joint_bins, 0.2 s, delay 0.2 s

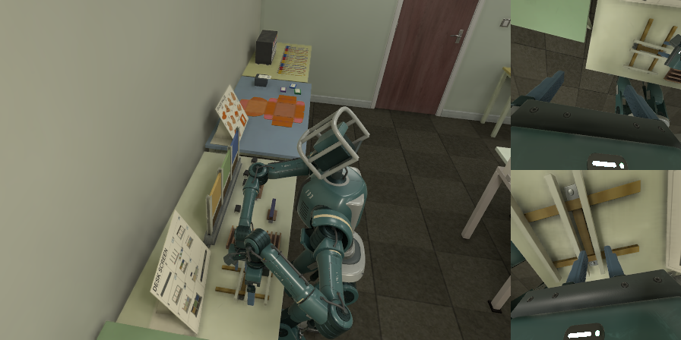R joints 82 -11 -110 78 -95 70 1, 360 131 70, 0 0 -100, 100 0 0, 32. L joints 107 98 -77 125 106 -115 30, 269 421 352, 0 0 -100, 0 -100 0, 110. Torso joints 374. Base. Camera 195 1150 1342, 10 -81 -58, -99 -16 5

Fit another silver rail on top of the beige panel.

128 128 128 127 128 128 128 73 128 128 128 128 128 128 127 255 128 128 128 128
